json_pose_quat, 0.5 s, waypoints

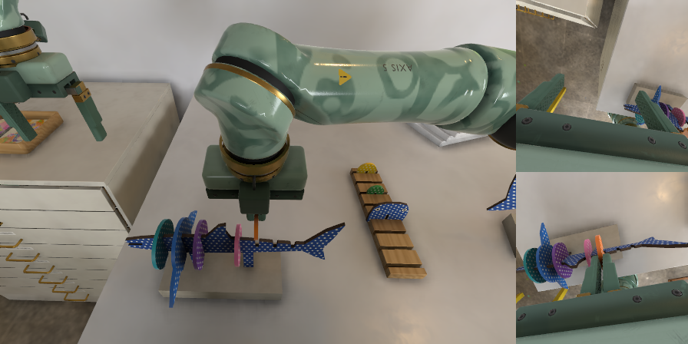R 381 3 194, 17 -1 -99, -2 -100 0, 5. L 504 328 249, 0 0 -100, 0 -100 0, 110. Base. Head 0 43. Camera 158 1 486, 73 0 -69, 0 -100 0
{"right": {"position": [0.381, 0.003, 0.194], "rotation": [0.003, 0.996, -0.011, 0.086], "gripper": 0.005}, "left": {"position": [0.504, 0.328, 0.249], "rotation": [0.000, 1.000, 0.000, -0.001], "gripper": 0.110}, "base": [0.000, 0.000, 0.000], "head": [-0.001, 0.758]}

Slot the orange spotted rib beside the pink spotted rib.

{"right": {"position": [0.370, 0.003, 0.189], "rotation": [0.001, 0.996, -0.009, 0.084], "gripper": 0.000}, "left": {"position": [0.504, 0.327, 0.249], "rotation": [0.000, 1.000, 0.000, 0.000]}, "head": [-0.013, 0.756]}
